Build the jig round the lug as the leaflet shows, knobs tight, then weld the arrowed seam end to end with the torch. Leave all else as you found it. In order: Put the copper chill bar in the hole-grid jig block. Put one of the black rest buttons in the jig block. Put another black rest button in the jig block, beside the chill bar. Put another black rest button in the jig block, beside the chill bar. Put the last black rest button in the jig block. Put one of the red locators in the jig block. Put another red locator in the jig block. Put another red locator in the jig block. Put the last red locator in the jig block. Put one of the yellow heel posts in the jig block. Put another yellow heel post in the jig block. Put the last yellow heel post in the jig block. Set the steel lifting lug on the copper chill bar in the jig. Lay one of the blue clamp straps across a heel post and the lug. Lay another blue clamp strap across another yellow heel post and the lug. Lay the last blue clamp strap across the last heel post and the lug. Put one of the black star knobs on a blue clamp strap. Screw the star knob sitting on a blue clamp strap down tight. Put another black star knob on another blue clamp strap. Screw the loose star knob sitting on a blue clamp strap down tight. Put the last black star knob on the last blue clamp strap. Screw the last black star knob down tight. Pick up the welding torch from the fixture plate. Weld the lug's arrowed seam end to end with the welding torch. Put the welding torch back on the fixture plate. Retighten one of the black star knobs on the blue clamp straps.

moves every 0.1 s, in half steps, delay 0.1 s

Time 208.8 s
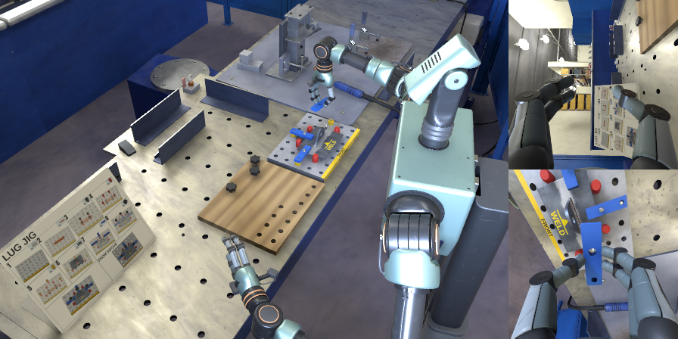C542 R560780658500600499423500564020t500481645i512518646m488518646e618725603 L475757454459498591495600499055t500537645i512465646m488465646e567759360

R537590538502470500500
R522600521502482498500
R509586506
R502560498
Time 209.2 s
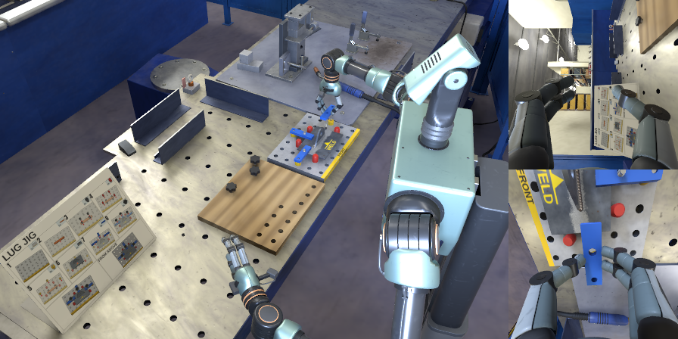C542 R565800664500600500415501552020t500481645i512518646m488518646e613733601 L475757454459498591495600499055t500537645i512465646m488465646e567759360

R501526496502498500500
hold
R503496496500500500500
hold
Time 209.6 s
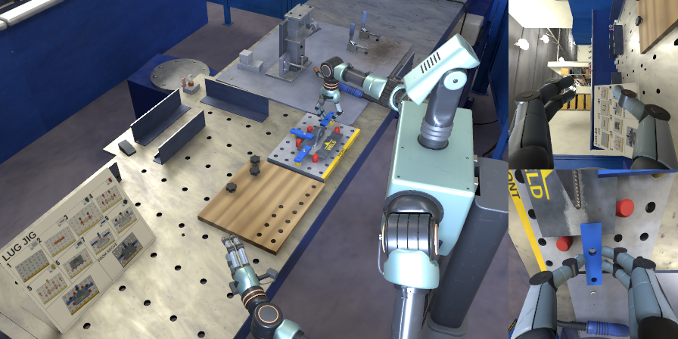C542 R565803664500600500414500552020t500481645i512518646m488518646e612735600 L475757454459498591495600499055t500537645i512465646m488465646e567759360

R501496496
hold
hold
hold
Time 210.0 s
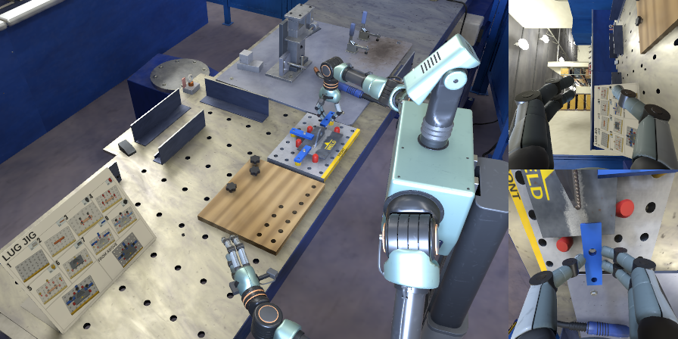C542 R565804664500600500415500552020t500481645i512518646m488518646e611735600 L475757454459498591495600499055t500537645i512465646m488465646e567759360

hold
hold
hold
R503494496
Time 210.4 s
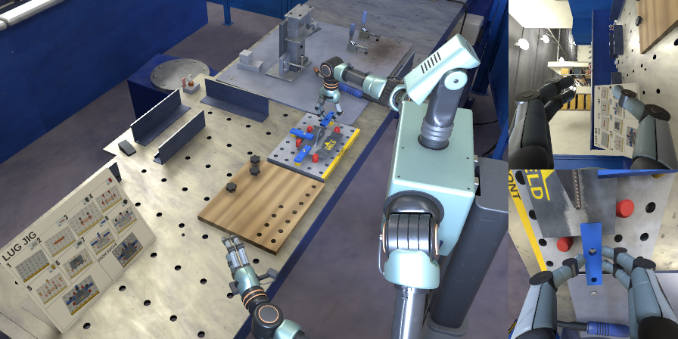C542 R565804664500600500415500552020t500481645i512518646m488518646e611735600 L475757454459498591495600499055t500537645i512465646m488465646e567759360

hold
hold
hold
R501496494
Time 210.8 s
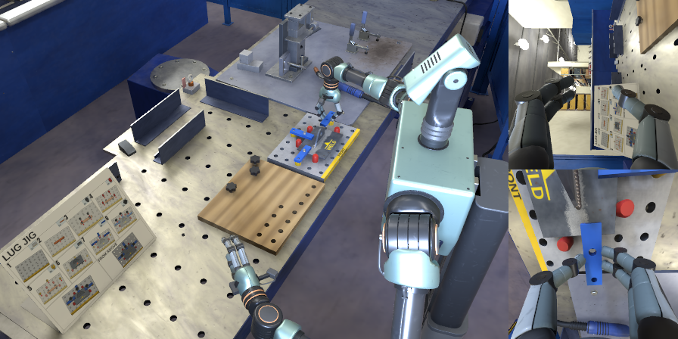C542 R565803664500600500415500552020t500481645i512518646m488518646e612735600 L475757454459498591495600499055t500537645i512465646m488465646e567759360

R499498494
R499500494500500502500
R501502496
R503504496
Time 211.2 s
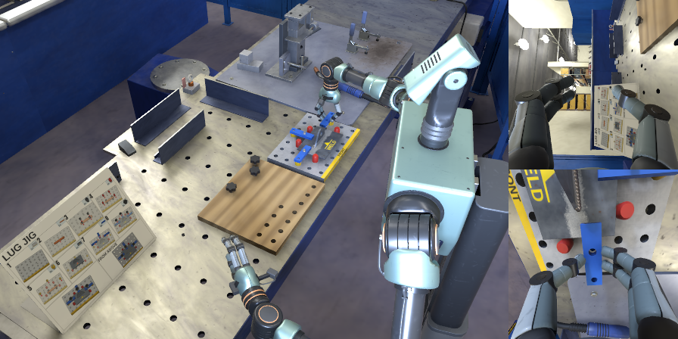C542 R565804663500600499415500552020t500481645i512518646m488518646e612735600 L475757454459498591495600499055t500537645i512465646m488465646e567759360

R501506496
R501506496
R501506496
R501506496
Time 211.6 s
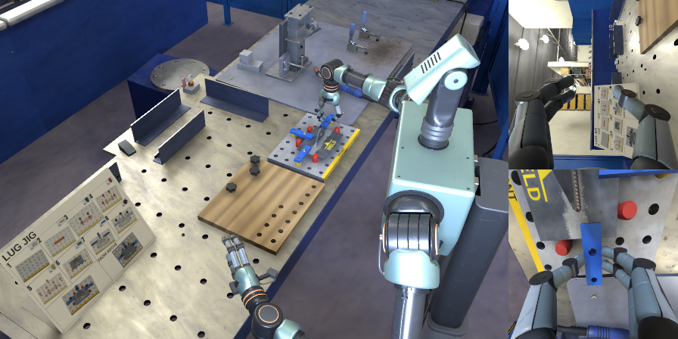C542 R565806663499600499415500552020t500481645i512518646m488518646e611736599 L475757454459498591495600499055t500537645i512465646m488465646e567759360

R501506496
R501506496
R501506496
R503506496
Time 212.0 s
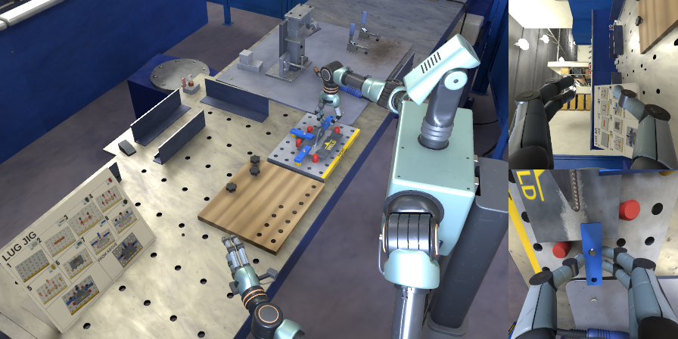C542 R565809663499600499415500552020t500481645i512518646m488518646e610737599 L475757454459498591495600499055t500537645i512465646m488465646e567759360

R501504496
R501502496
hold
hold
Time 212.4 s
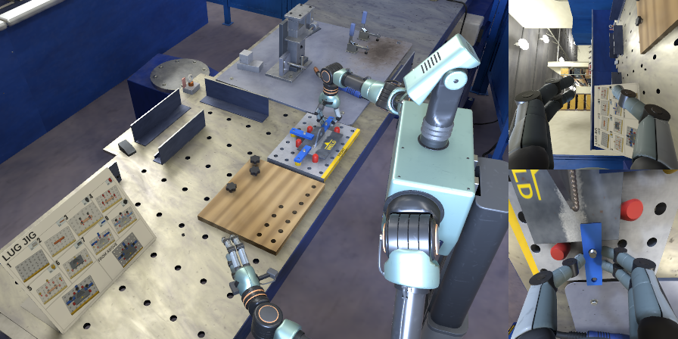C542 R565810663499600500415500552020t500481645i512518646m488518646e609738598 L475757454459498591495600499055t500537645i512465646m488465646e567759360

hold
R501500496t500519492i500484494m500485494
Rt500507498i500495499m500495499
Rt500499500i500501500m500501500
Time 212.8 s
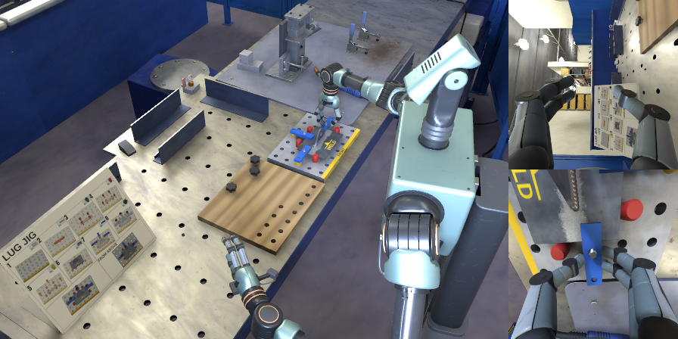C542 R565810663499600500415500552020t500481645i512518647m488518646e609738598 L475757454459498591495600499055t500537645i512465646m488465646e567759360

Rt500498500i500502500m500502500
Rt500497500i500503500m500503500
R502498498t500496500i500504500m500504500
Rt500487500i500512500m500512500
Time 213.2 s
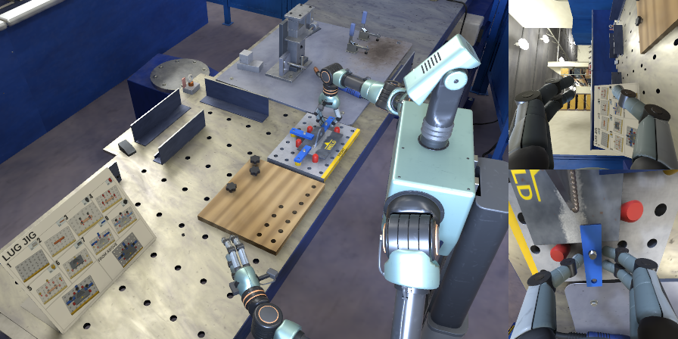C542 R565810663499600499415500552027t500477645i512521647m488521647e609738598 L475757454459498591495600499055t500537645i512465646m488465646e567759360

Ri500513500m500513500
Rm500510500
hold
Rt500497500
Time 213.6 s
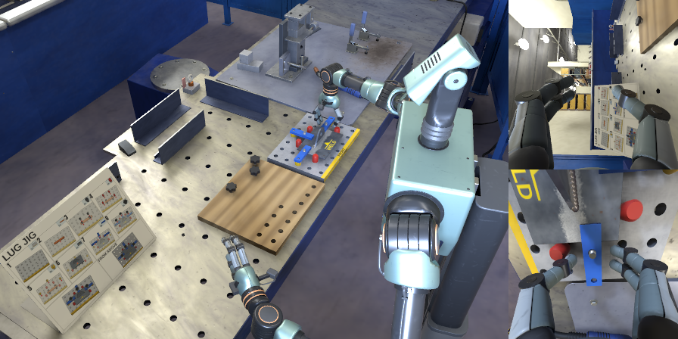C542 R565810663499600499415500552049t500467645i512533647m488533647e609738598 L475757454459498591495600499055t500537645i512465646m488465646e567759360

hold
Rt500497501
Rt500496501
R503496496
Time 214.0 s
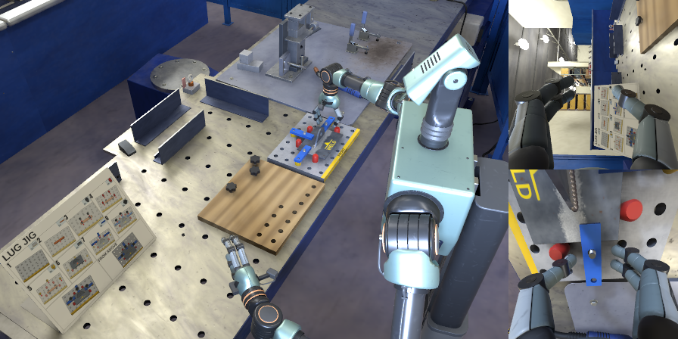C542 R565810663499600499415500552050t500467645i512534647m488533647e609738598 L475757454459498591495600499055t500537645i512465646m488465646e567759360

hold
R503494496t500496500
R503478496
R501456494500498500500t500495500
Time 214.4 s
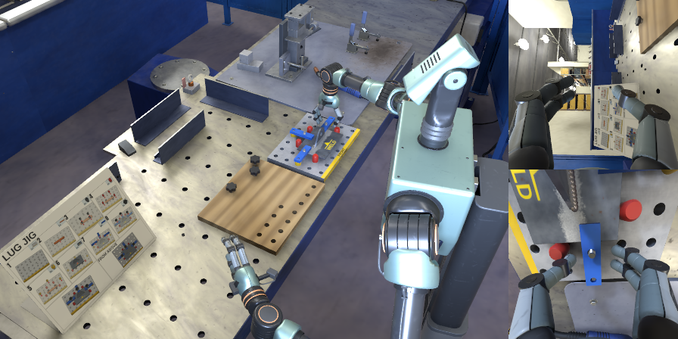C542 R565809663499600499415500552052t500465646i512534647m488533647e610737599 L475757454459498591495600499055t500537645i512465646m488465646e567759360

R487434481500490500500
R470426465500482500500t500501500
R447432447500472500500t500503500
R430450431500464500500
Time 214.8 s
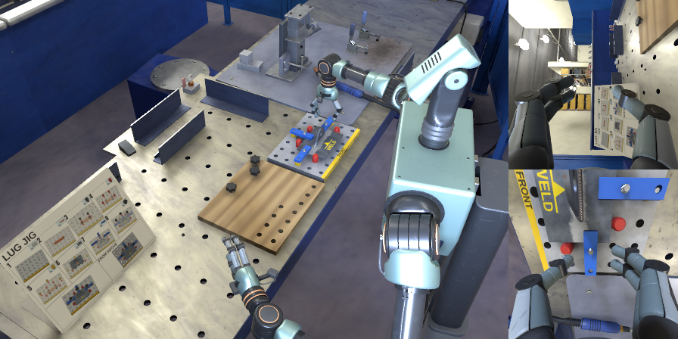C542 R559795657500600500409500541054t500463646i512534647m488533647e614733600 L475757454459498591495600499055t500537645i512465646m488465646e567759360

R418472420500458500500
R415486416500456500500
R413494413500454500500
R417496416500454500500
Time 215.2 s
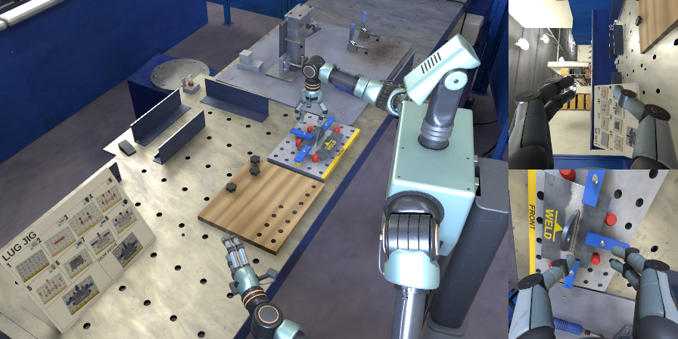C542 R541791641500600500401500511052t500465646i512534647m488534647e606741596 L475757454459498591495600499055t500537645i512465646m488465646e567759360

R413498413500454500500
R413498415500454500500
R416498418500456500500
R417498416500456500500
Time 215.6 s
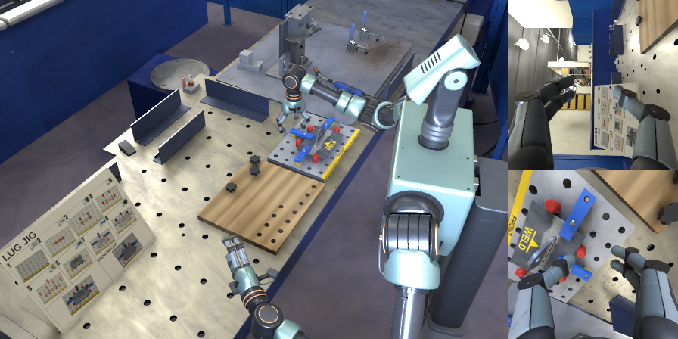C542 R522791624500600500403500477052t500465646i512534647m488534647e590751587 L475757454459498591495600500055t500537645i512465646m488465646e567759360

R415498416500454500500
R413500415500454500500
R418506418500456500500
R419516416500456500500
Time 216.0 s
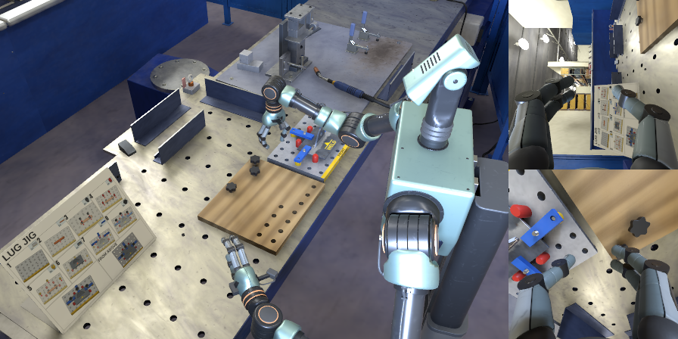C542 R503792607500600500415500447052t500465646i512534647m488534647e572755573 L475757454459498591495600500055t500537645i512465646m488465646e567759360

R427536426500460500500
R439554439500466500500
R465558462500478500500
R485546483
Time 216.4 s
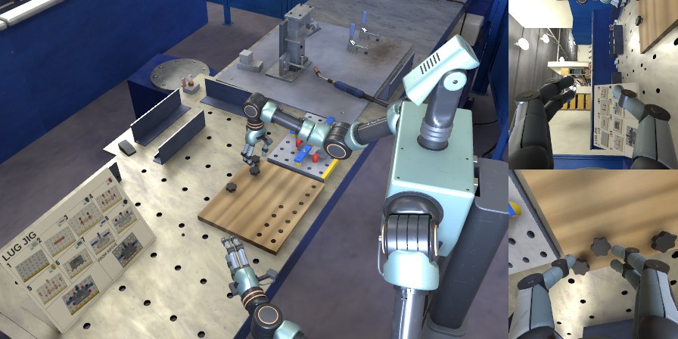C542 R490802594501600500431501428052t500465646i512534647m488534647e562755562 L474757454459498591495600500055t500537645i512465646m488465646e567759360

R499528496
R504510501500500502500
hold
hold
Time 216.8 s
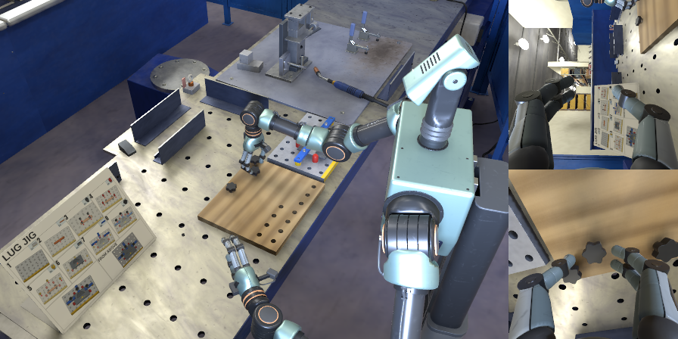C542 R490806594501600500431500427052t500465646i512534647m488534647e562755561 L475757454459498591495600500055t500537645i512465646m488465646e567759360

hold
hold
hold
R502498502
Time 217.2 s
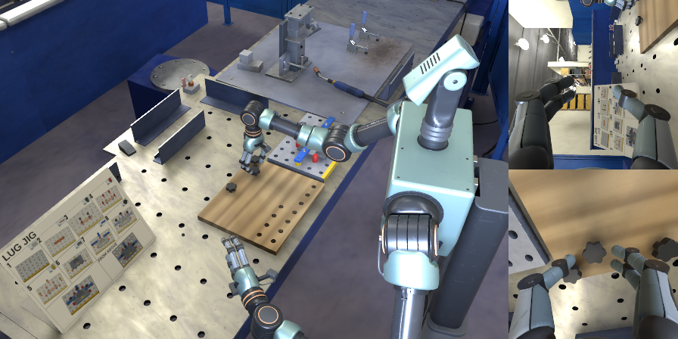C542 R489806594501600500431500428052t500465646i512534647m488534647e562755561 L475757454459498591495600500055t500537645i512465646m488465646e567759360

hold
hold
hold
R504506501
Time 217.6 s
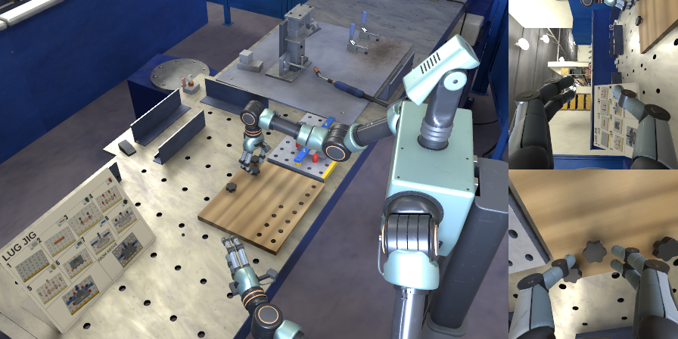C542 R489806594500600500431500428052t500465646i512534647m488534647e561755561 L475757454459498591495600500055t500537645i512465646m488465646e567759360

R504514499
R504518499
R502518498
R502518500
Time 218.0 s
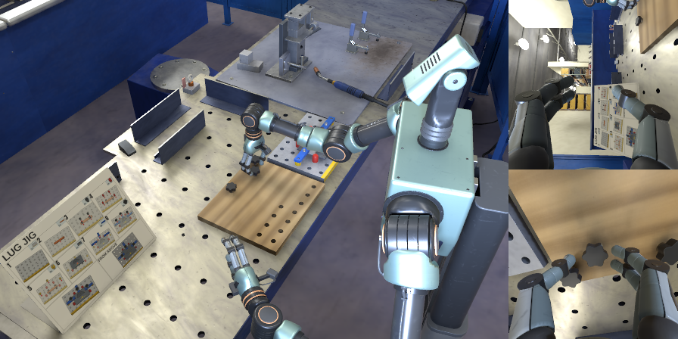C542 R490809594501600500431500428052t500465646i512534647m488534647e562755561 L475757454459498591495600500055t500537645i512465646m488465646e567759360

R502516500
R504508501
hold
R502498500
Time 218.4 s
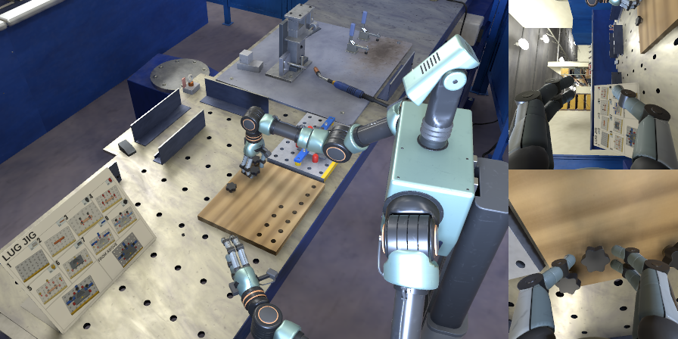C542 R490812594501600500431500428052t500465646i512534647m488534647e562756561 L475757454459498591495600500055t500537645i512465646m488465646e567759360

hold
Rt500504500i500495500m500496500
Rt500512500i500488500m500488500
Rt500512500i500488500m500488500
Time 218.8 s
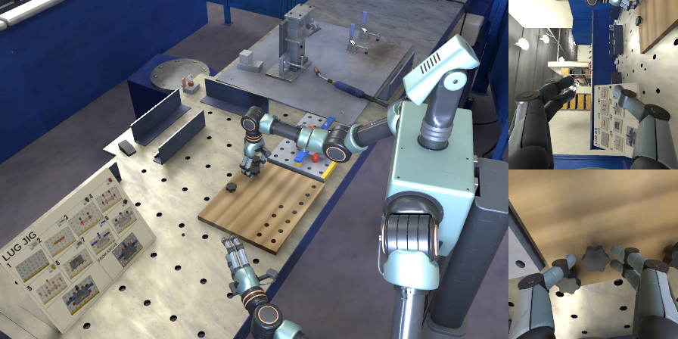C542 R489812594501600500431500428045t500468646i512530647m488530647e562756561 L475757454459498591495600500055t500537645i512465646m488465646e567759360

Rt500504499i500497499m500497499
Rt500511496i500491497m500492497
Rt500520492i500485495m500485495
R504494499t500525490i500480494m500480494
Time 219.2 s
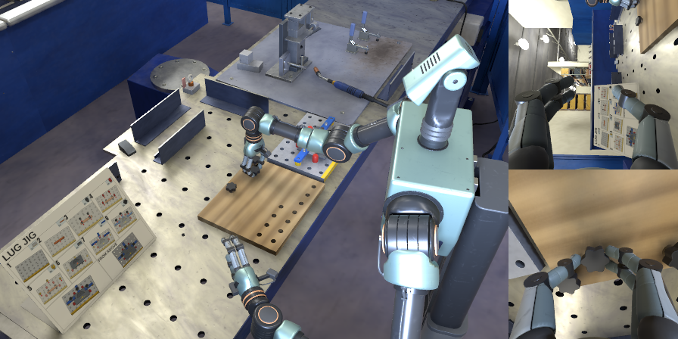C542 R489812594500600500431500428031t500476644i512524646m488524646e562756561 L475757454459498591495600500055t500537645i512465646m488465646e567759360

R506476501500498500500
R513454507500494500500t500524490i500480494m500481494
R541436520500478500500
R572434537500462500500
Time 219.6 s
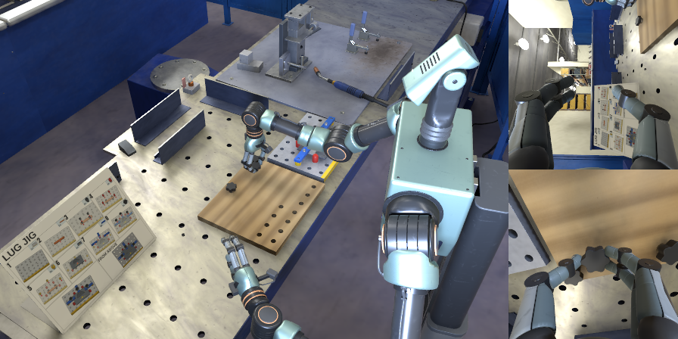C542 R493804596500600500436500423030t500476644i512523646m488523646e565757563 L474757454459498591495600500055t500537645i512465646m488465646e567759360

R596452552500450500500
R611472559500442500500
R616488562500440500500
R614496562498440500500
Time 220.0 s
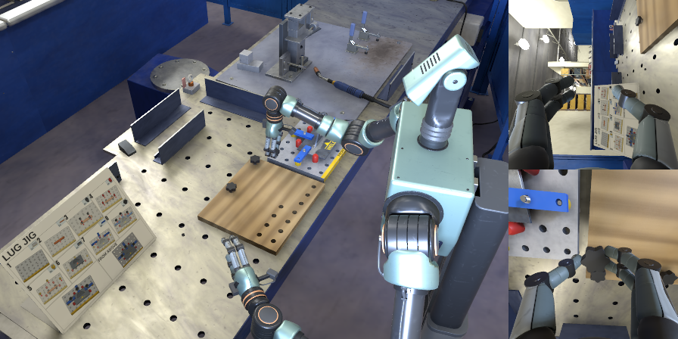C542 R514797607500600501471501404030t500476644i512523646m488523646e585759577 L475757454459498591495600500055t500537645i512465646m488465646e567759360

R610504561498440498500
R605508556500442498500
R580514540500456500500
R550518524500472500500
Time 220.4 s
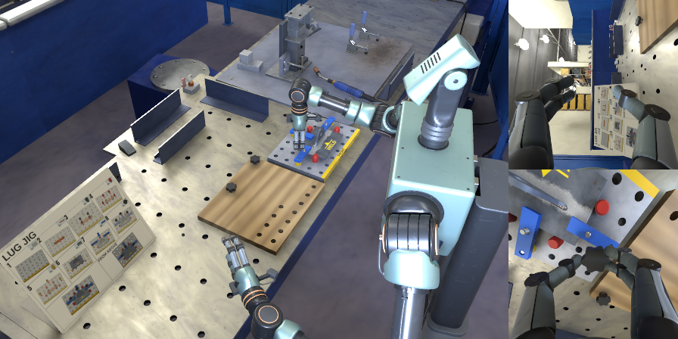C542 R535799618500600501510501400030t500476644i512523646m488523646e608751589 L475757454459498591495600499055t500537645i512465646m488465646e567759360

R522514511
R508504502
hold
R502498498500500500500
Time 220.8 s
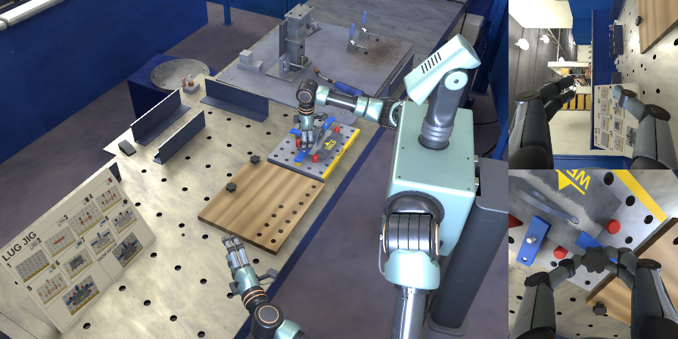C542 R537801619500600500515500401030t500476644i512523646m488523646e611750590 L475757454459498591495600499055t500537645i512465646m488465646e567759360

hold
hold
hold
hold
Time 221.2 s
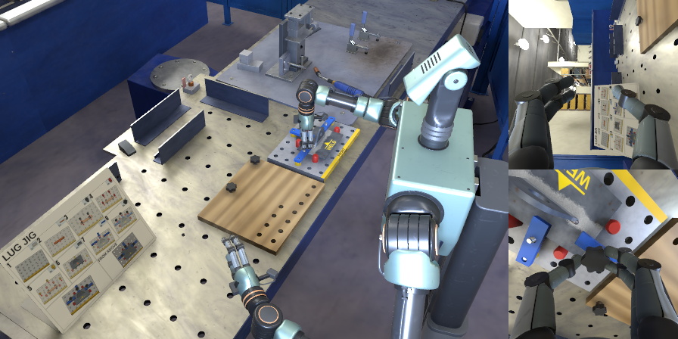C542 R538801619500600500515500401030t500476644i512523646m488523646e612750591 L475757454459498591495600500055t500537645i512465646m488465646e567759360

R500498498
R501498496
hold
hold
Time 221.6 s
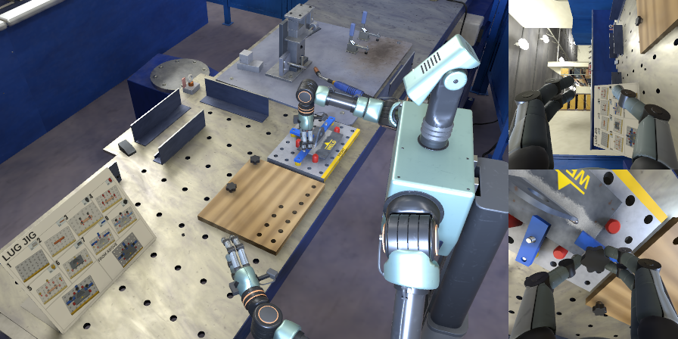C542 R537801619500600500515500401030t500476644i512523646m488523646e611750590 L475757454459498591495600499055t500537645i512465646m488465646e567759360

hold
hold
hold
hold
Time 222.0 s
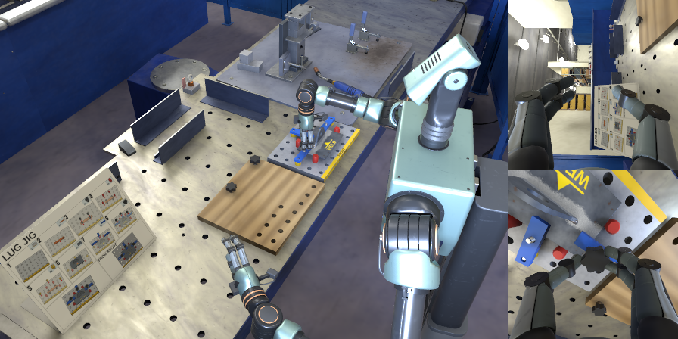C542 R538801619500600500515500401030t500476644i512523646m488523646e611750590 L475757454459498591495600499055t500537645i512465646m488465646e567759360

R502498498498500500500
R500498498
R500502498498500498500
R502504500
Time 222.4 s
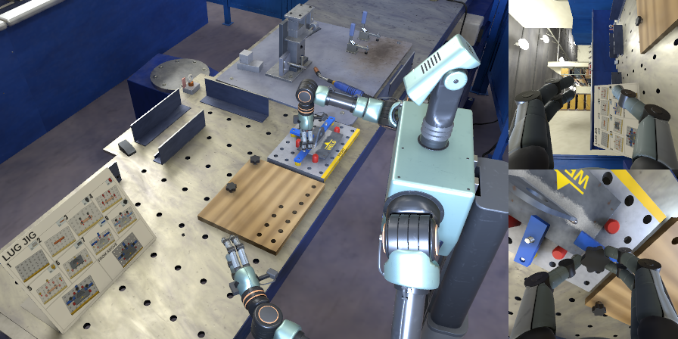C542 R537801619501600499515499401030t500476644i512523646m488523646e610750590 L475757454459498591495600499055t500537645i512465646m488465646e567759360

R502506498
R500506498
R502506498
R502506498
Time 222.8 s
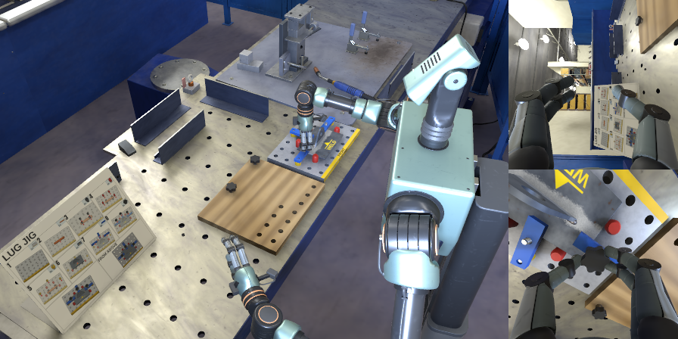C542 R537803619502600499515499401030t500476644i512523646m488523646e610751589 L475757454459498591495600500055t500537645i512465646m488465646e567759360

R502504498
R502498498
hold
hold
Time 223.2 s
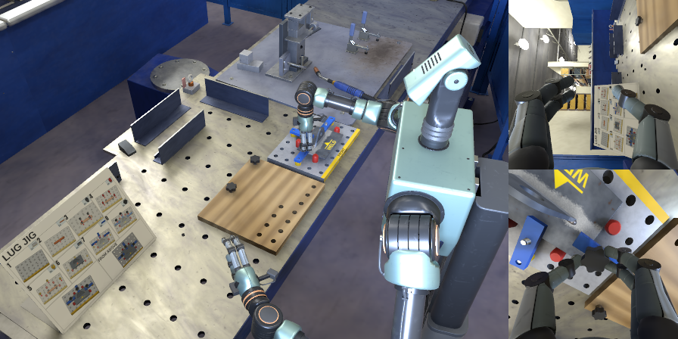C542 R537803619502600499515499401030t500476644i512523646m488523646e610751589 L475757454459498591495600499055t500537645i512465646m488465646e567759360

hold
hold
hold
R502500498500520500500
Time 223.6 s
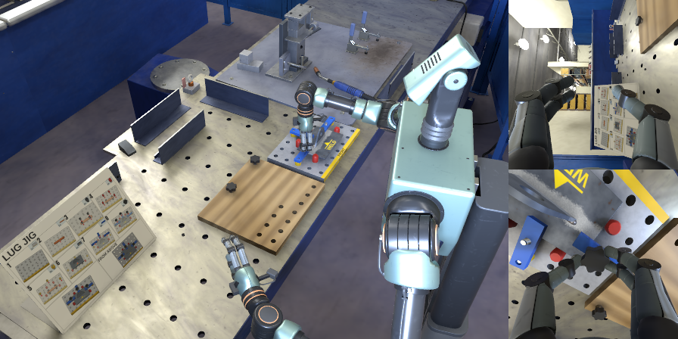C542 R537803619501600499515499401030t500476644i512523646m488523646e610751589 L475757454459498591495600500055t500537645i512465646m488465646e567759360

R502500498500544500500
R502500498502574500500
R504500499502600500500
R504500499502612500500t500524491i500480493
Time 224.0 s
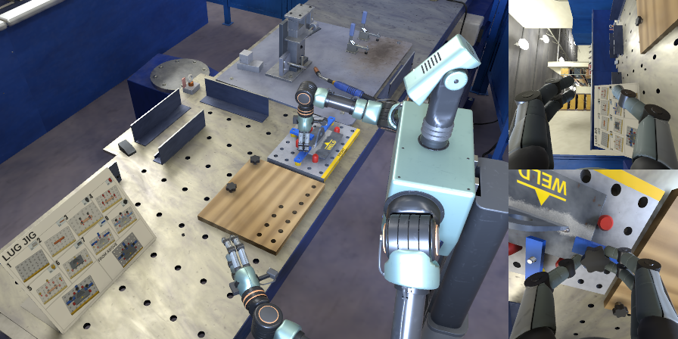C542 R538803619501600499466499406030t500476644i512523646m488523646e611751589 L475757454459498591495600499055t500537645i512465646m488465646e567759360

R502500498500616498500
R502500498500618498500
R502500498502616498500
R502500498502614498500
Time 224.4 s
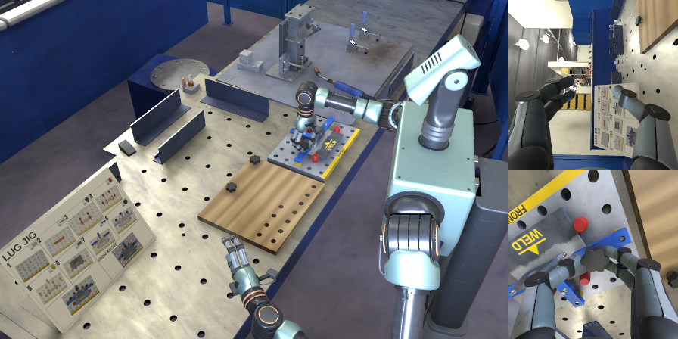C542 R538803619501600499407501463030t500476645i512523646m488523646e611751589 L475757454459498591495600500055t500537645i512465646m488465646e567759360

R502500498502614500500
R502500498502616500500
R502500498500608498500
R502500498500570498500
